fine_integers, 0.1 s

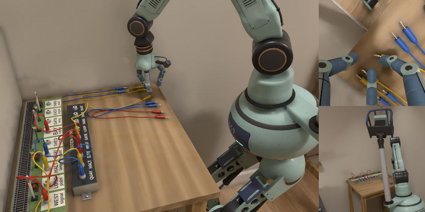R 301 -223 43, -13 -3 -99, 97 19 -14, 31, tips 0 -34 147, 19 13 149, -12 7 147. Base. Camera 556 745 612, -24 -80 -55, -96 29 0
30055,-22302,4272,-19436,-23530,1643,3090,0,-3404,14668,1886,1288,14934,-1165,679,14675,0,0,0

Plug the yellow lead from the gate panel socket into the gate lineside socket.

30629,-22224,5864,-19822,-24001,611,3057,0,-3412,14667,1907,1293,14927,-1151,743,14645,-8,17,1
